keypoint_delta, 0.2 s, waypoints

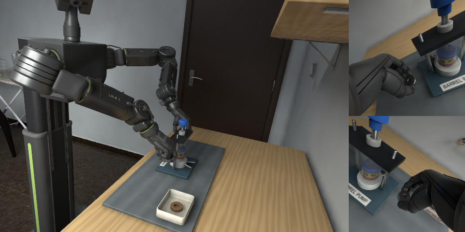R 8 407 743, 5 97 23, 97 0 -23, 20, tips 13 22 105, 20 55 106, 5 55 105, -8 34 49, -18 34 44. L 68 404 958, -5 97 -24, -97 1 23, 20, tips 13 -21 104, 20 -54 105, 5 -54 105, -8 -34 50, -18 -33 45. Base. Camera 503, 3 32 95, 100 -10 0

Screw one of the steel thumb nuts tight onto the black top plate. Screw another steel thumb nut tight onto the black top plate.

R512431501501499492475499510t501515495i499492498m500493498r500501499l500500500 L503431495525499490499499508t500486497i499508498m500508497r500500499l500499499 B500500500
